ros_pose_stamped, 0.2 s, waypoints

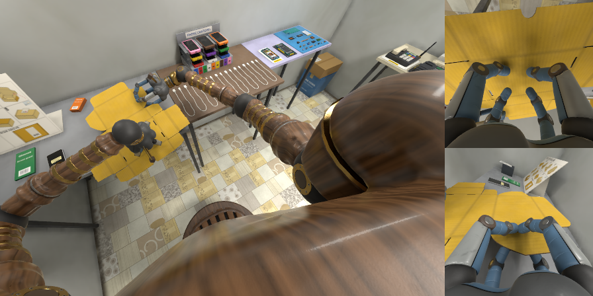R 856 105 916, 3 97 -26, 91 -13 -38, 6, tips 0 -14 171, 12 -2 169, -1 11 169, -11 0 170. L 620 143 870, 53 8 -85, -70 61 -37, 54, tips 0 35 179, 39 0 179, 0 -39 179, -37 0 179. Base. Head -26 61. Camera 97 -28 1497, 43 -22 -88, -44 -90 0
right_pose: {position: {x: 0.8560, y: 0.1047, z: 0.9159}, orientation: {x: -0.669, y: -0.426, z: -0.341, w: 0.505}}
right_gripper: {position: 0.0057}
right_thumb: {thumb_x: 0.0000, thumb_y: -0.0144, thumb_z: 0.1706}
right_index: {index_x: 0.0116, index_y: -0.0024, index_z: 0.1694}
right_middle: {middle_x: -0.0012, middle_y: 0.0109, middle_z: 0.1693}
right_ring: {ring_x: -0.0114, ring_y: -0.0003, ring_z: 0.1696}
left_pose: {position: {x: 0.6201, y: 0.1425, z: 0.8698}, orientation: {x: -0.432, y: 0.859, z: -0.085, w: 0.263}}
left_gripper: {position: 0.0545}
left_thumb: {thumb_x: 0.0000, thumb_y: 0.0354, thumb_z: 0.1788}
left_index: {index_x: 0.0390, index_y: 0.0002, index_z: 0.1785}
left_middle: {middle_x: -0.0004, middle_y: -0.0387, middle_z: 0.1787}
left_ring: {ring_x: -0.0374, ring_y: -0.0001, ring_z: 0.1789}
base: {forward: 0.0000, left: 0.0000, turn_left: 0.000}
head: {pan: -0.460, tilt: 1.062}

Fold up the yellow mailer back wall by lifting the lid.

right_pose: {position: {x: 0.8560, y: 0.1047, z: 0.9159}, orientation: {x: -0.669, y: -0.427, z: -0.341, w: 0.503}}
right_gripper: {position: 0.0000}
right_thumb: {thumb_x: 0.0000, thumb_y: -0.0059, thumb_z: 0.1659}
right_index: {index_x: -0.0024, index_y: 0.0006, index_z: 0.1614}
right_middle: {middle_x: -0.0002, middle_y: -0.0048, middle_z: 0.1595}
right_ring: {ring_x: 0.0043, ring_y: 0.0006, ring_z: 0.1598}
left_pose: {position: {x: 0.6313, y: 0.1426, z: 0.8698}, orientation: {x: -0.430, y: 0.858, z: -0.086, w: 0.267}}
left_gripper: {position: 0.0344}
left_thumb: {thumb_x: 0.0000, thumb_y: 0.0244, thumb_z: 0.1788}
left_index: {index_x: 0.0280, index_y: 0.0002, index_z: 0.1785}
left_middle: {middle_x: -0.0003, middle_y: -0.0267, middle_z: 0.1787}
left_ring: {ring_x: -0.0254, ring_y: -0.0001, ring_z: 0.1789}
base: {forward: -0.0003, left: -0.0003, turn_left: 0.000}
